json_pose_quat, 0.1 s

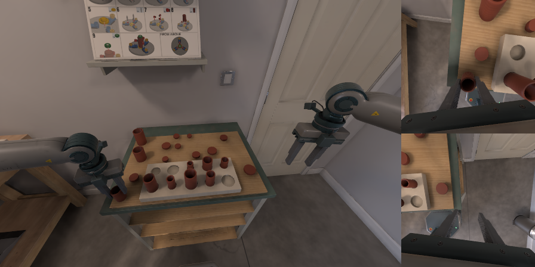R 428 -420 183, 0 0 -100, -21 -98 0, 62. L 443 302 60, 0 0 -100, 26 -97 0, 42. Base. Camera 139 -9 595, 77 -8 -64, -10 -99 0
{"right": {"position": [0.428, -0.420, 0.183], "rotation": [0.001, 0.995, -0.104, -0.001], "gripper": 0.062}, "left": {"position": [0.443, 0.302, 0.060], "rotation": [0.001, 0.991, 0.131, -0.001], "gripper": 0.042}, "base": [0.000, 0.000, 0.000]}

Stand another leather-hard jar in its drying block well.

{"left": {"position": [0.459, 0.281, 0.092], "rotation": [0.001, 0.991, 0.130, -0.001], "gripper": 0.040}}
